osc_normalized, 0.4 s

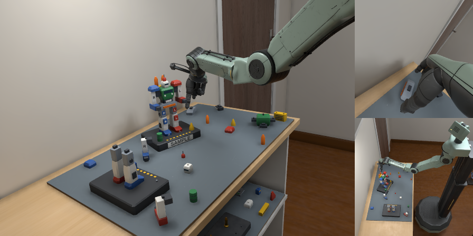R 802 -288 69, 23 6 -97, 36 -93 3, 72, tips 20 -6 148, 20 118 150, 8 52 90, -13 48 80. Base. Camera 34 723 476, 60 -71 -36, -78 -62 -8

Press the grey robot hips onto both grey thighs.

[0.001, 0.000, -0.047, 0.000, 0.000, 0.000, -0.26, 0.000, 0.000, 0.000, 0.000, 0.000, 0.000, 0.000, 0.000, 0.000, 0.000, 0.000, 0.000, 0.000, 0.000, 0.000]
